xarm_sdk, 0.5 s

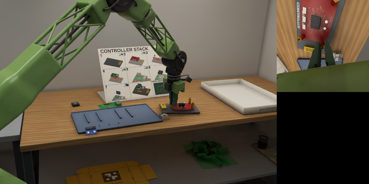R 976 -190 857, 9 0 -100, -40 -92 -3, 12. Base. Camera -244 -797 1402, 78 52 -33, 56 -83 2
arm.set_servo_cartesian([976.0, -189.9, 856.6, -178.2, -4.7, -23.6])
arm.set_gripper_position(100)
base.move(0.0, 0.0, 0.0)

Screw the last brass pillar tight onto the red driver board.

arm.set_servo_cartesian([976.2, -190.1, 853.4, -178.2, -4.7, -23.6])
arm.set_gripper_position(54)
base.move(0.0, 0.1, 0.0)
